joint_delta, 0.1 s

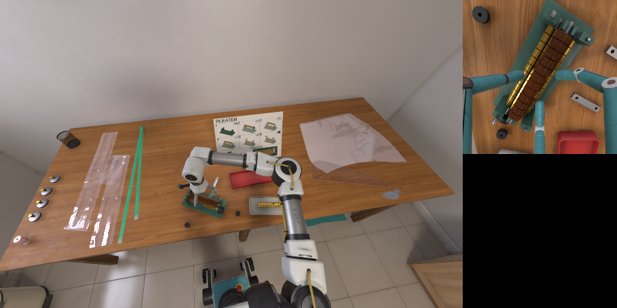R joints 105 17 -95 87 -82 88 -80, 527 58 881, -1 0 -100, 86 -51 0, 53, tips 0 -33 199, 29 16 199, -29 16 199. Torso joints 249. Camera 165 -19 1762, 57 -12 -82, -20 -98 0

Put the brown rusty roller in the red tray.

R488500494502488489502501t500500500i500500500m500500500
